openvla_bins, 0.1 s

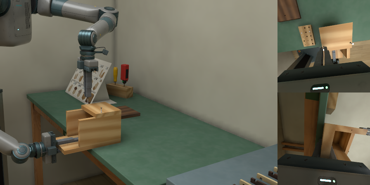R -264 223 1494, 85 -10 52, 3 -97 -24, 18. L -237 8 1541, -3 97 25, 54 23 -81, 6. Base. Camera 599, 3 -97 -25

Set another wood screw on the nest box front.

128 128 128 128 128 128 0 128 132 129 128 128 128 1 128 128 128
